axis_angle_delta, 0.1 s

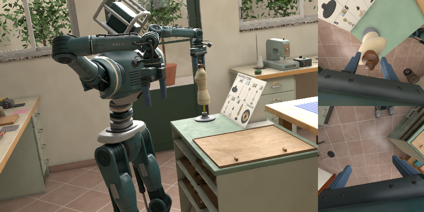R 392 -344 416, 0 0 -100, 0 100 0, 110. L 120 737 361, 1 0 -100, -32 -95 0, 54. Base. Camera 1060 -1500 714, -48 84 -24, 88 47 -11

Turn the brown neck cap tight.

right position: 0.0 0.0 0.0
left position: 0.1 0.0 0.0; rotation: 0.00 0.00 1.00 29.0
base: 0.0 0.0 0.0
